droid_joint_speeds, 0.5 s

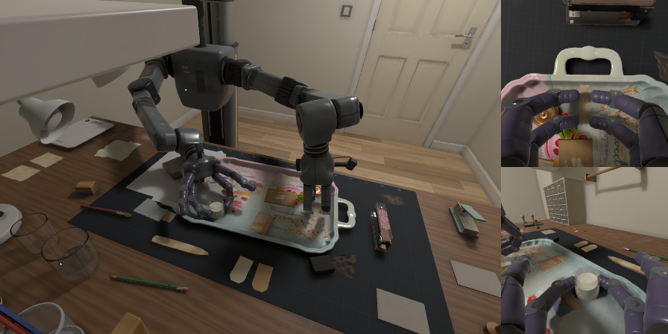R joints 81 -19 -82 34 -119 13 -75, 786 460 44, 64 74 -23, 76 -65 0, 151, tips 22 -99 172, 22 94 173, -22 30 178, -22 -23 174. L joints 87 60 -62 40 -124 100 -23, 662 717 18, -1 23 -97, 100 6 0, 14, tips 22 17 156, 22 -16 156, -22 -17 156, -22 17 156. Torso joints 325. Camera 1192 692 506, -76 -27 -59, -35 94 3

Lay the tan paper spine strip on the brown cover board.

[0.00, 0.00, 0.00, 0.00, 0.00, 0.00, 0.00, 0.00, 0.000, 0.000, 0.000, 0.000, 0.000, 0.000, 0.000, 0.000, 0.000, 0.000, 0.000, 0.000, -0.04, 0.01, 0.00, 0.02, 0.02, -0.03, 0.03, 0.91, 0.000, 0.000, 0.000, 0.000, 0.000, 0.000, 0.000, 0.000, 0.000, 0.000, 0.000, 0.000, 0.000]
